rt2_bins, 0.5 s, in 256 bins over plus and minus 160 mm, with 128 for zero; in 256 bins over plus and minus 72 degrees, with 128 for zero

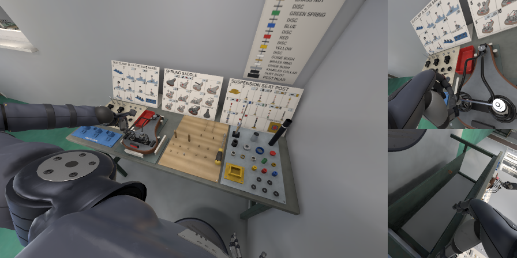R 229 -164 703, 95 -2 -30, -5 98 -22, 96, tips 15 -12 123, 21 106 124, 4 106 125, -13 107 122, -28 104 102. L 321 591 921, 0 0 -100, -66 -75 0, 0, tips 17 -34 106, 19 -56 108, 7 -43 68, -10 -40 61, -21 -40 55. Head 32 49. Camera 116 40 1448, 56 35 -75, 52 -85 0

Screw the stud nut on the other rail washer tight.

0 128 128 128 128 128 128 0 128 128 128 128 128 128 128 128 128 128 128 128 128 128 128 128 127 128 128 129 94 255 129 126 127 129 129 127 128 128 125 128 127 127 128 127 126 128 128
